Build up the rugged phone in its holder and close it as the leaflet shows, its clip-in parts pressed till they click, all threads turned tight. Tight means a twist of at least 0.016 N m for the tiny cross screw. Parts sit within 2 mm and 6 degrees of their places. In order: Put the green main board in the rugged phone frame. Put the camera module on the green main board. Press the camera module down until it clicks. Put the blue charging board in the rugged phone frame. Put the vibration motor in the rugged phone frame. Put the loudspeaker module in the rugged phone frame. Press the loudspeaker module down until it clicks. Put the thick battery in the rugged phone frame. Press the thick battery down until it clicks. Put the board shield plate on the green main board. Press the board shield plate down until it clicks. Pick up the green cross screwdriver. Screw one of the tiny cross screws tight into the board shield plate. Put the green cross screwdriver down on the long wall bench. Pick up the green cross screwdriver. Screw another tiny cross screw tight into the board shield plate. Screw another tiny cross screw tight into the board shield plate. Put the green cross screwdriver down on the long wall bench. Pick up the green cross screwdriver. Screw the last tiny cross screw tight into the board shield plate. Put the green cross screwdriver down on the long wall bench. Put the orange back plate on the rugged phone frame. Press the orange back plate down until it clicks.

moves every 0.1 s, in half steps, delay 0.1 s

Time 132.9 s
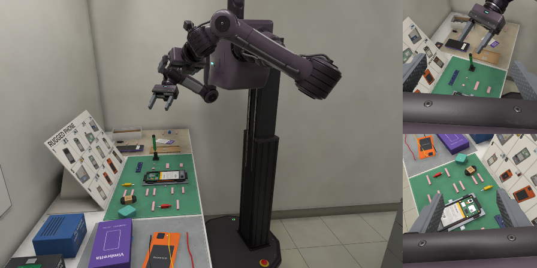C520 R453575526476553419404500528068e511579629 L478531485457545578590513542110e579531427

R501538503e498540499 L501538503e498536499
R501536503e496540499 L503536503e499536497
R501536503e496540499 L503536503e498536499
R501538503e498540499 L501536503e498536499
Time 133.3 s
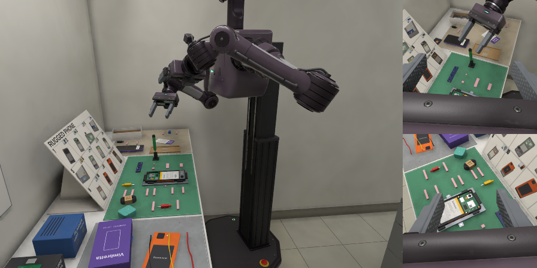C520 R453583526476553419404500528068e511586629 L478539485457545578590513542110e579538427

R501538503e496540499 L501536503e499536497
R503538503e496540499 L501538503e498538499
R501538503e498540499 L503540503e500538500
R501538503e498540499 L503538503e500536500
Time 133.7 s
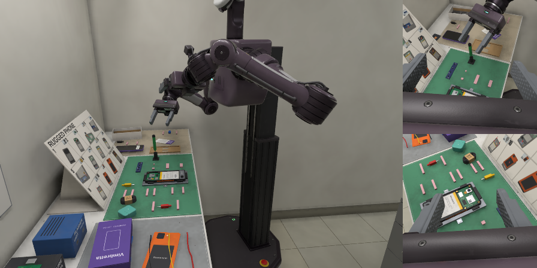C520 R453593526476553419404500528068e511597629 L478549485457545578590513542110e579549427

R501538503e496540499 L501536503e499536497
R501532503e492540499 L501532503e497536497
R501524503e484538498 L501524503e495532496
R501512503e487524500 L501512503
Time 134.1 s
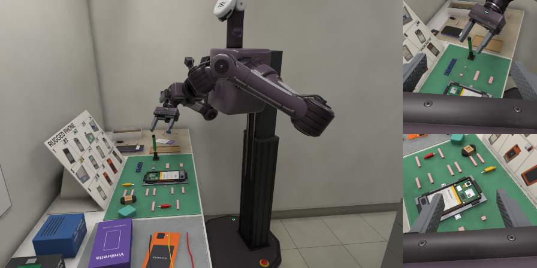C520 R453601526476553419404500528068e510606629 L478557485457545578590513542110e578557427

hold
L503500503
hold
hold
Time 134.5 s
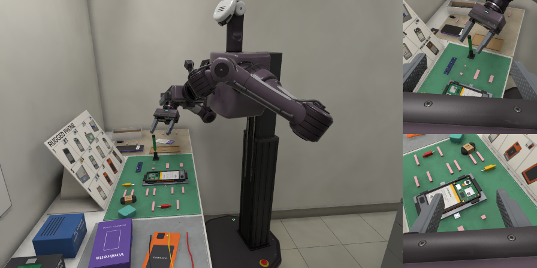C520 R453602526476553419404500528068e509607629 L478558485457545578590513542110e578558427

hold
R482504513502498501500
R459506523504496500500e452484525
R438508534505496498500e425462553
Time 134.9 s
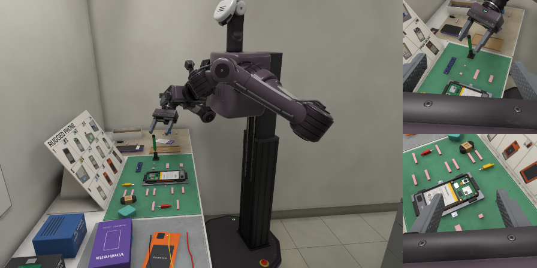C520 R450602527477554419404499527068e508607629 L478558485457545578590513542110e578558427

R424514542507494498500e420454553
R417518546507492498500e426452543
R415520545507492498500e432452532
R416524543509492499500e441460516
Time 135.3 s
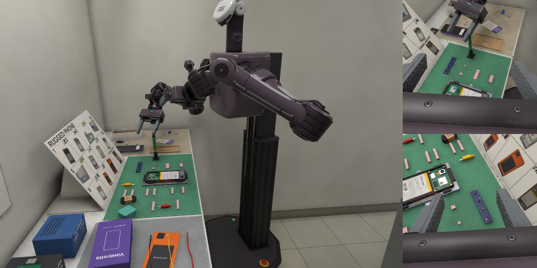C520 R430606537483560422402500522068e488595641 L477558485457545578590513542110e578558427

R416528541509492499500e440456512
R416532541509492499500e441460504
R416532541509490499500e439460497
R418534538509490499500e437456491
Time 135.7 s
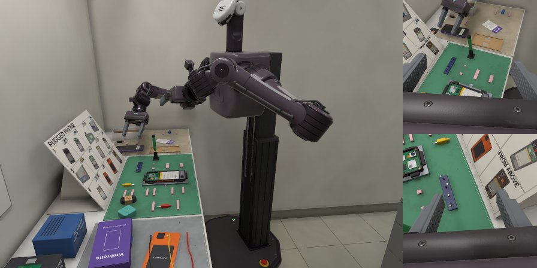C520 R411614546489565425401500514068e474586643 L478558485457545578590513542110e578558427

R418534538509490499500e434448488
R418534536509490499500e432442481
R416536537511490500500e431440468
R418536531511490500500e429440450
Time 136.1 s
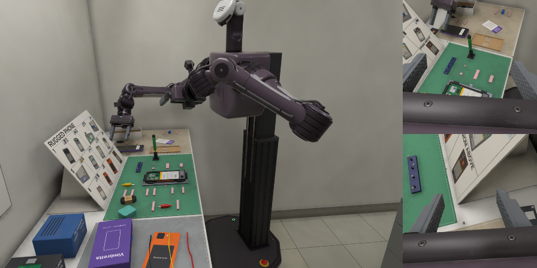C520 R392622554496570429400500506068e460573638 L478558485457545578590513542110e578558427

R422534526508490501500e430440435
R436530523508492501500e440448431
R453528517506494500500e452458429
R464528510504496500500e457464416
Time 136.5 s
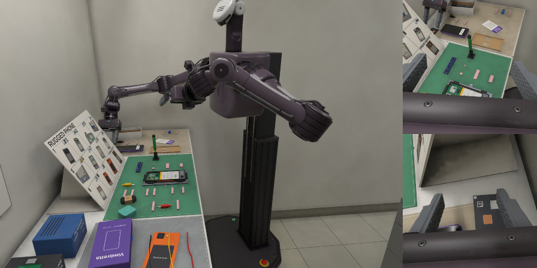C520 R377629559502574432400501498068e447562624 L477558485457545578590513542110e578558427

R469528510506496502500e466466408
R483532506e478482428
R493526506e492498452
R500514504e496500475
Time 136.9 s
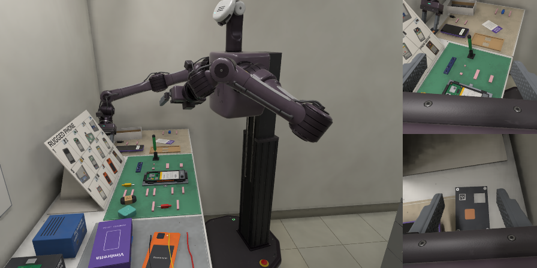C520 R372636560502575434400500496068e442557610 L477558485457545578590513542110e578558427

hold
hold
hold
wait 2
R506512500502504494495
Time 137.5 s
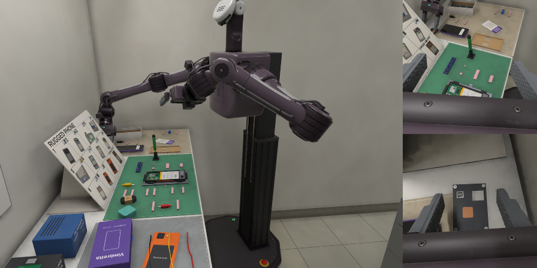C520 R371636560502575434400500497068e442557609 L478558485457545578590513542110e578558427

R508524501504506491492e498504471
R507524498
R506522502
R506512502
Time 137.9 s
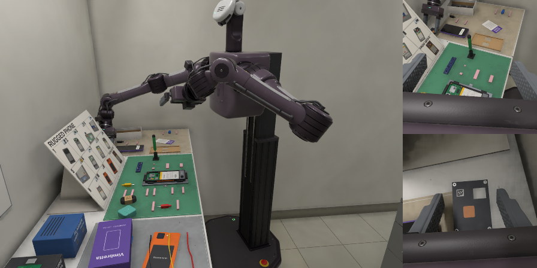C520 R372641560504576435400504499060e442559604 L478558485457545578590513542110e578558427

hold
hold
hold
hold
R509498499
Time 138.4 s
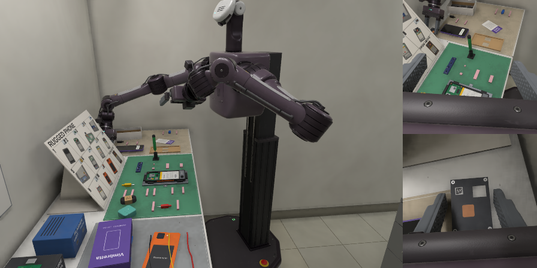C520 R372642560504576435400504499060e442559604 L478558485457545578590513542110e578558427

R509496499
hold
hold
R506496500500500500497
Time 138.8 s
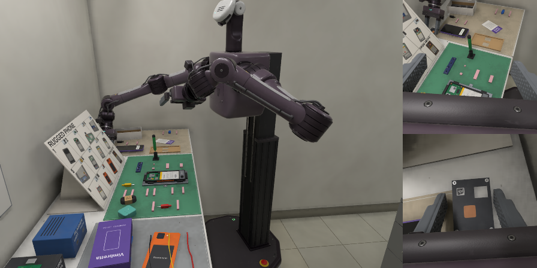C520 R372642560504576435400504499060e442559605 L478558485457545578590513542110e578558427

R506498500500500500496
R506498502
hold
hold
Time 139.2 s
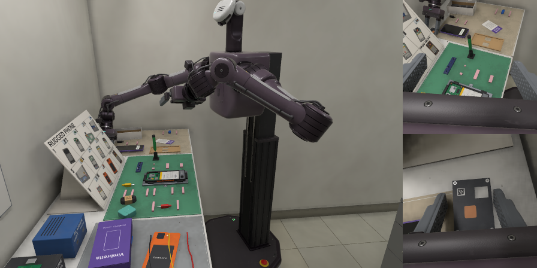C520 R373642560504576435400504499060e442559605 L478558485457545578590513542110e578558427

R504498501500500500497
hold
R506496500500500500497
hold
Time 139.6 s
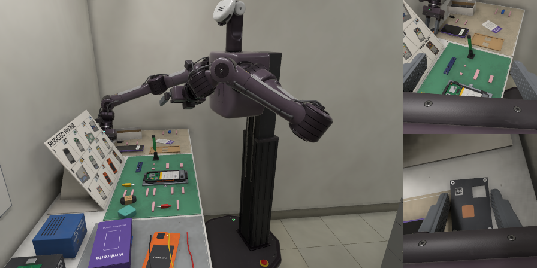C520 R372642560504576436400504499052e442559605 L478558485457545578590513542110e578558427

hold
hold
hold
R508478501e501492532
R517456500e505486568
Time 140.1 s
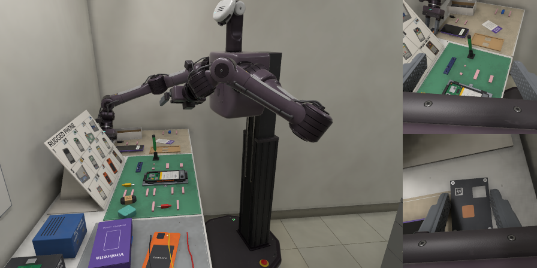C520 R373642560504576436400505499052e442558609 L478558485457545578590513542110e578558427

R539448504501498498500e516490587
R558450505501496498500
R571450503501494498500
R585452500500492496500
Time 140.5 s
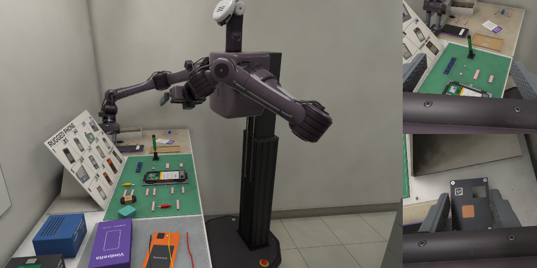C520 R381631561505577436400505498052e448557631 L478558485457545578590513542110e578558427

R595454491500492496500
R596456476500490496500
R592462460501490496500
R586468442501490496500
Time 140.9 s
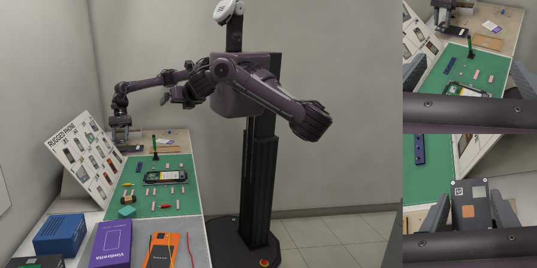C520 R401621557511577437401508492052e455556643 L478558485457545578590513542110e578558427

R577472431501490496500
R567480423501492498500
R559486415
R556492412499498502500
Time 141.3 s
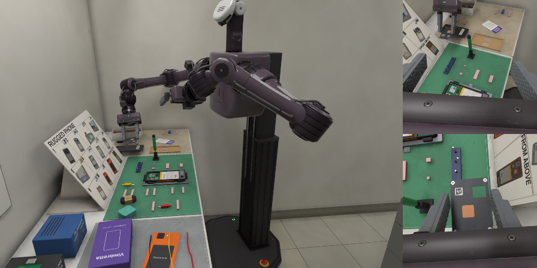C520 R417616541516578439401509486052e453558640 L478558485457545578590513542110e578558427

R554498411
R553506411499500504500
R552512413496502505500
R553518415496502505500
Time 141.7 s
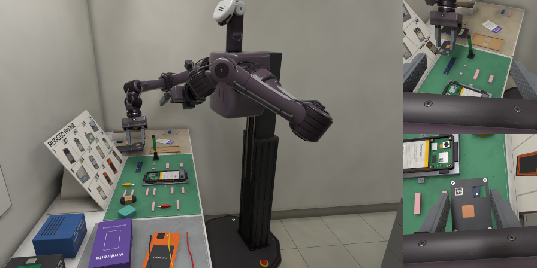C520 R429617521514578439401507486052e450563630 L478558485457545578590513542110e578558427

R555526420496504505500
R560534426496504505500
R558540432496504505500
R553546439497504503497e510546455
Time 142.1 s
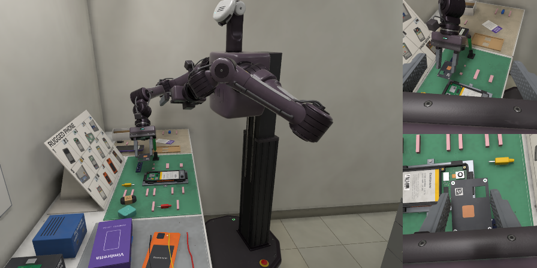C520 R440622505511577437401504488050e449569621 L478558485457545578590513542110e578558427

R543546454497504503500
R524534477
R508514496
R500502504
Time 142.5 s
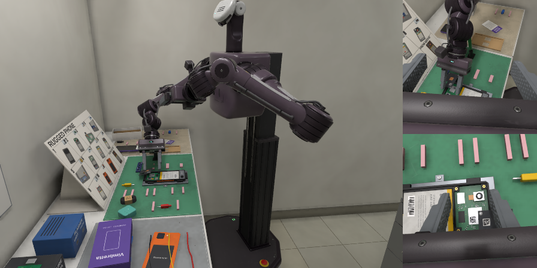C520 R448632494507576435400501490048e451577614 L478558485457545578590513542110e578558427

R500500504500500500497
hold
R501498503500500500497
R501498503
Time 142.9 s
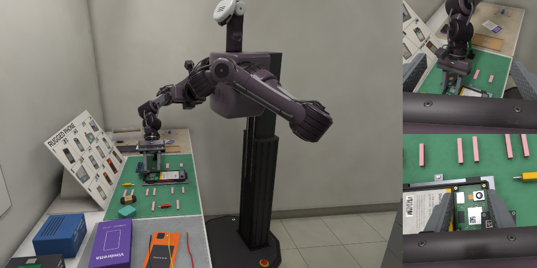C520 R448633494507576435400501490044e451577614 L478558485457545578590513542110e578558427

R501498503500500500497
hold
R501498503500500500497
hold
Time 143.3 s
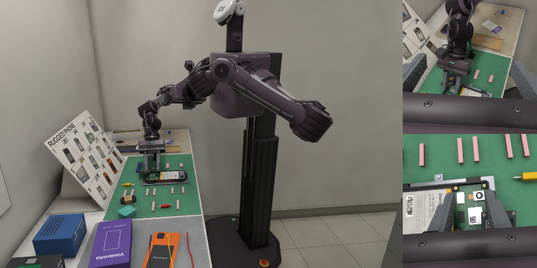C520 R448633494507576435400501490035e451577614 L478558485457545578590513542110e578558427

R501498503500500500497
hold
R502498501499500502497
hold
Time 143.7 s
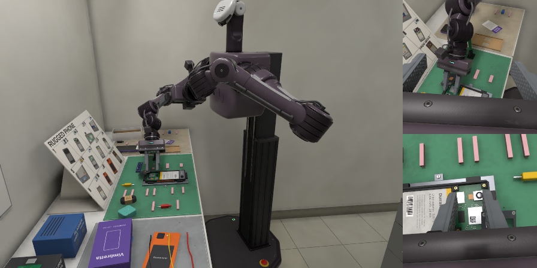C520 R448632494507576436400501491029e451577614 L478558485457545578590513542110e578558427

R501500503498500499497
hold
R499498502500500500497
R501498503
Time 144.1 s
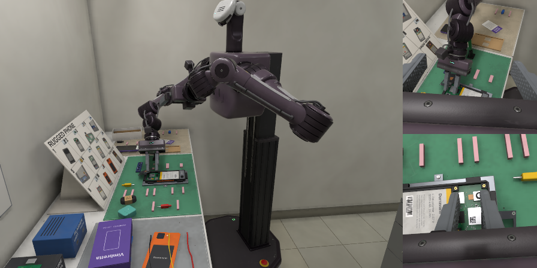C520 R448633494507576435400501490023e451577614 L478558485457545578590513542110e578558427

R501498503500500500497
hold
R501498503500500500497
hold
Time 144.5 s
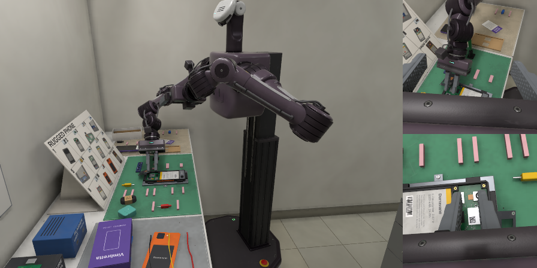C520 R448633494507576435400501490017e451577614 L478558485457545578590513542110e578558427

R501498503500500500497
hold
R502500501500500500497
hold
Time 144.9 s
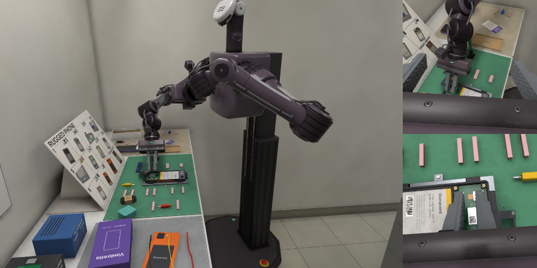C520 R448632494507576435400501491011e451577614 L478558485457545578590513542110e578558427

R501498503500500500497
hold
R501498503499500502527
R500492513
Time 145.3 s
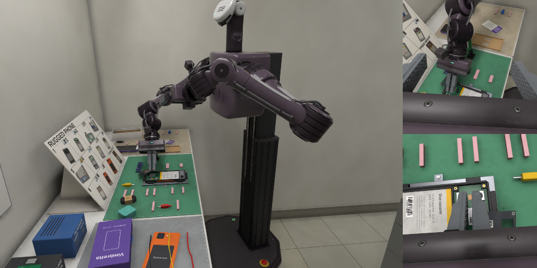C520 R448632494507576435400501491006e451577614 L478558485457545578590513542110e578558427

R500480530500500500540
R495468547498500499540
R493462559498500499540
R494464555500500500540
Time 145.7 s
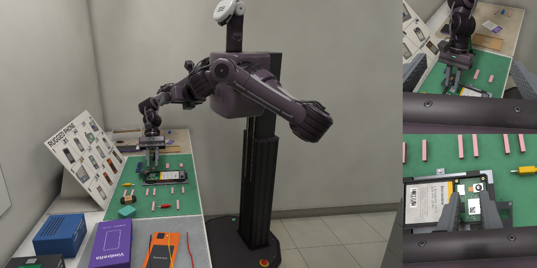C520 R447628502507576435400501491038e452574623 L478558485457545578590513542110e578558427

R497472542500500500540
R500484523500500500540
R500494511501498498540
R501498503500500500537
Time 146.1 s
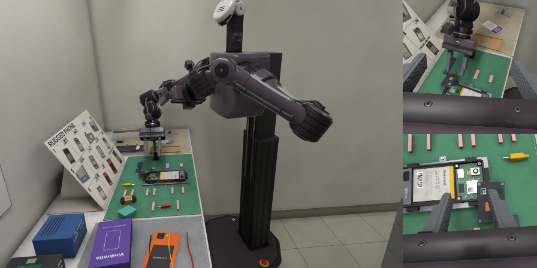C520 R447623509507576435400501490060e452571628 L478558485457545578590513542110e578558427

hold
R501500503500500500500
hold
hold
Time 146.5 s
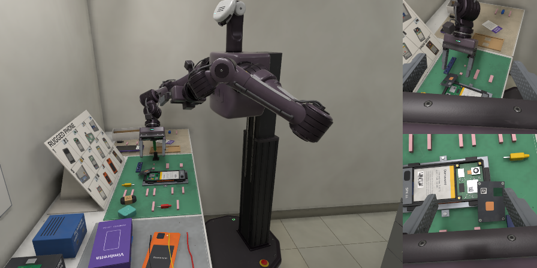C520 R447623509507576435400501491089e452571628 L478558485457545578590513542110e578558427

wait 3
R499498504
hold
R499498504
hold
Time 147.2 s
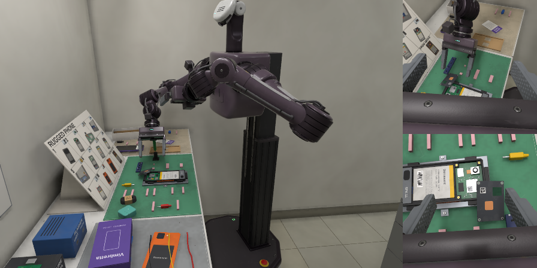C520 R446623509507576435400501490090e452571628 L478558485457545578590513542110e578558427

hold
R497482501501500498497
R493472497500500494482
R481492489496500483500
R468522482493500474484
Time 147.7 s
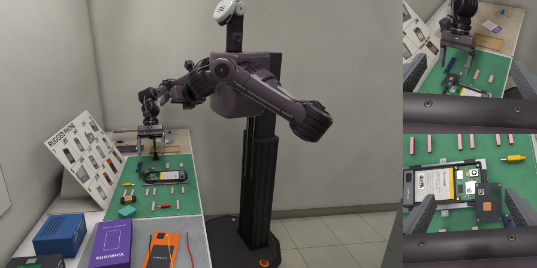C520 R444619509510575435401505491077e451570626 L478558485457545578590513542110e578558427

R465540480493500472500
R468542482496500475500
R482540491497500486500
R496534499
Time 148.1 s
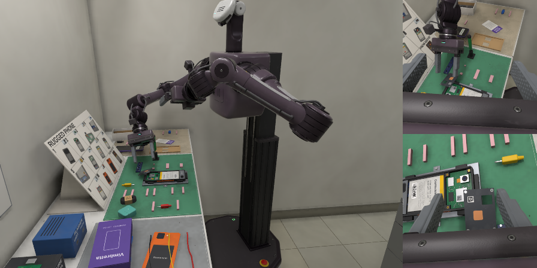C520 R437628504524569432403524490068e450573619 L477558485457545578590513542110e578558427

R503520503500502500500
hold
R501500503
hold
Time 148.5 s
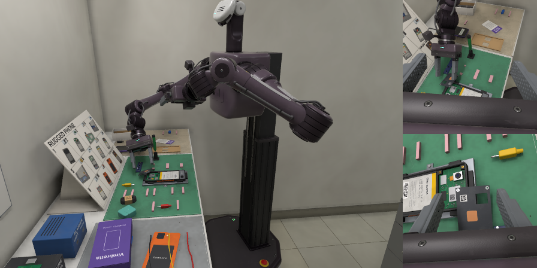C520 R437632504524569432404525491068e451574619 L478558485457545578590513542110e578558427

hold
hold
R504510501500498500495
R504522500500498500492
R504526500
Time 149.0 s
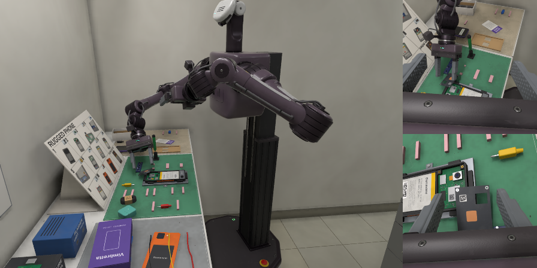C520 R437633504525569432404525490068e451575619 L478558485457545578590513542110e578558427

R503526503
R503514503
R501502503
hold
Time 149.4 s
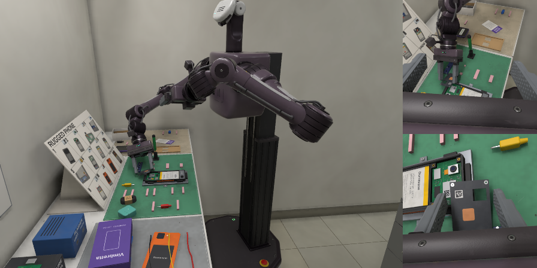C520 R438638504525569432404525490060e452576618 L478558485457545578590513542110e578558427

hold
R501500503500500500497
hold
R501498503500500500497
hold
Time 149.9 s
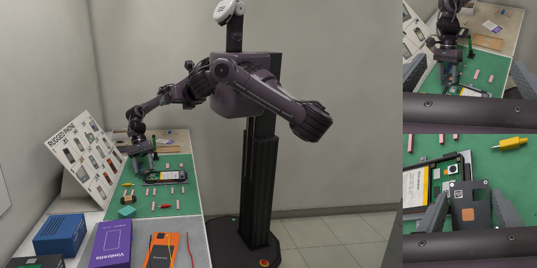C520 R438638504525569432404525490054e452576618 L478558485457545578590513542110e578558427

R501498503500500500497
hold
hold
hold
hold
